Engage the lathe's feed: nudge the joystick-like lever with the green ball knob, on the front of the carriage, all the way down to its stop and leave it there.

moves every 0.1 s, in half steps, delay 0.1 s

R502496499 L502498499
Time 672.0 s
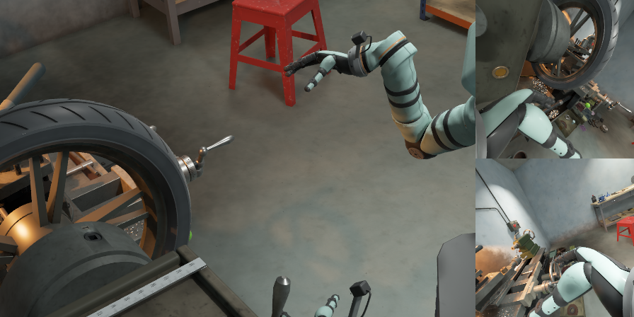C536 R514705602414534463463507593081t513490603i518589604m503590605e585757614 L508742477500537593597479509080t513510603i518411604m503411605e578756391

Rt506503501i500503499m500501500
Rt531522501i501508497m500508499
Rt549548489i503521488m500519496
Rt543570472i504527481m500530487 L502496499
Rt510576460i504523481m500529483
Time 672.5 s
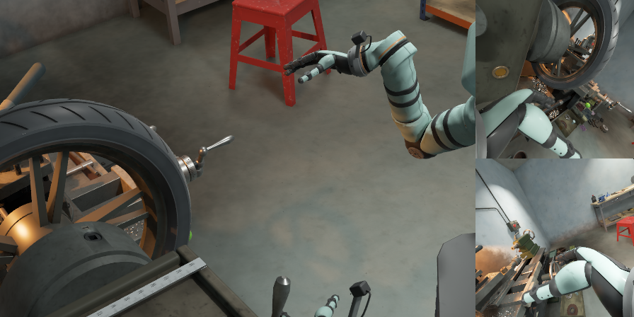C536 R514705602414534463463507593077t542508604i519597601m503598604e585757614 L508742477500537593597479509080t513510603i518411604m503411605e578756391

Rt487556468i502514486m500516489
Ri501505494m500508492
Rt490510494m500505495
Rt493504498i500502497
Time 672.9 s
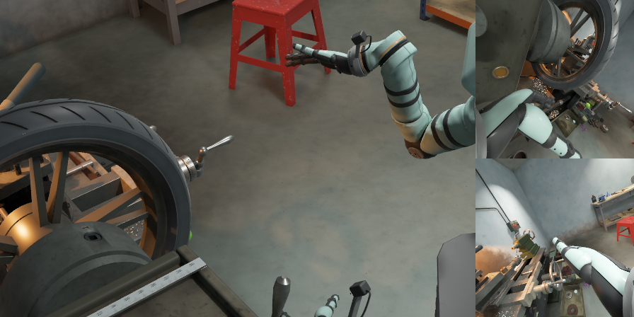C536 R514705602414534463463507593026t553583565i522619584m503625589e585757614 L508742477500537593597479509080t513510603i518411604m503411605e578756391

R495508497504498499500
R484526494511494495500
R471544488519490492500
R461560482524488489500
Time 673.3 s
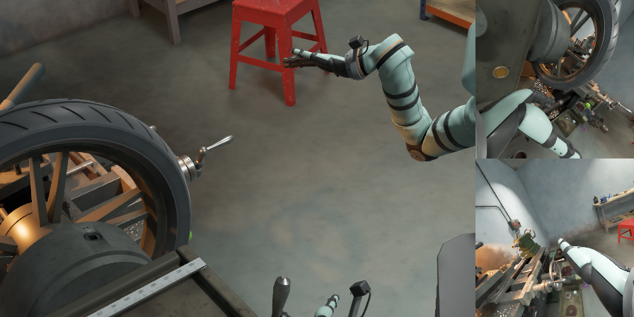C536 R512708602415538463461504592024t547587563i522618584m503629585e586758612 L508742477500537593597479509080t513510603i518411604m503411605e578756391

R458570479528486488500
R459572475528486490500
R460574470528486490500
R461574468530486489500
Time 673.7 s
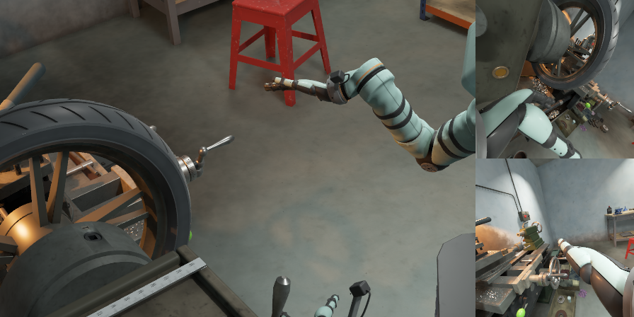C536 R503724597423552464452490587024t546587562i522618584m503629585e590763609 L508742477500537593597479509080t513510603i518411604m503411605e578756391

R463574465530486489500
R464574465528486490500
R464574465528486490500e496498501
R462574463530486489500e488494502
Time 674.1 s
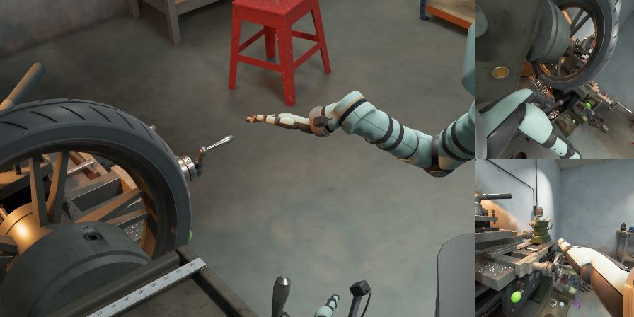C536 R494742590432566469442476577024t546587562i522618584m503629585e592765607 L508742477500537593597479509080t513510603i518411604m503411605e578756391

R462572463530486489500e482496497
R463570465528486490500e477496492
R459570468528486490500e470494490
R457568469530488489500e464492490
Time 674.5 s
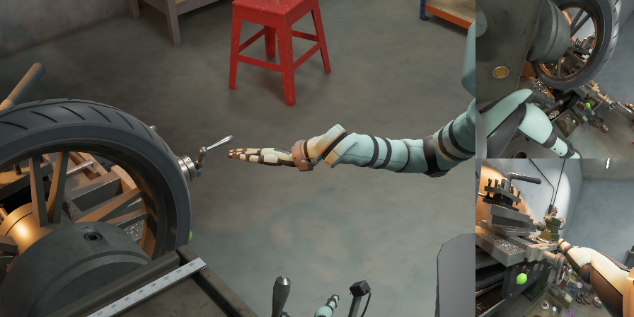C536 R485759582441578479431465564024t546587563i522619584m503629585e588764606 L508742477500537593597479509080t513510603i518411604m503411605e578756391

R455566474530488489500
R451564477530488489500
R447560484530488489500
R441556491530488487500
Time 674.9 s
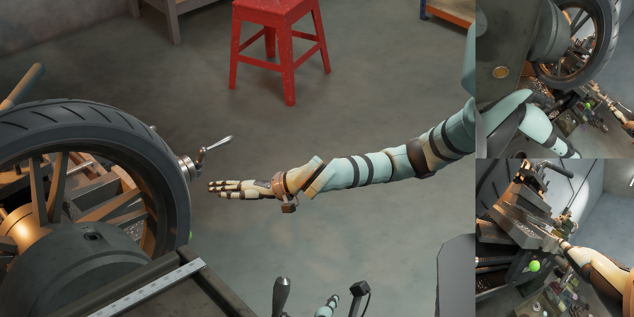C536 R475775576449586494423458548024t546587563i522619584m503629585e580763603 L508742477500537593597479509080t513510603i518411604m503411605e578756391

R441548497526490488500
R447538503522492491500
R456524507517494493500
R469514507511496495500
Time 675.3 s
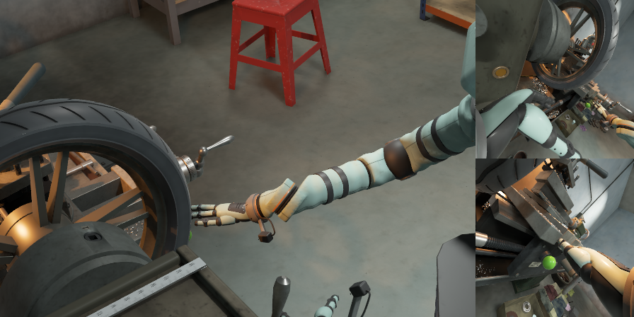C536 R462787576457590508416457532025t546587563i522619584m503629585e568758598 L508742477500537593597479509080t513510603i518411604m503411605e578756391

R483506505508496498500i500500499e477480494
R495498504e488488502
hold
Ri500501499
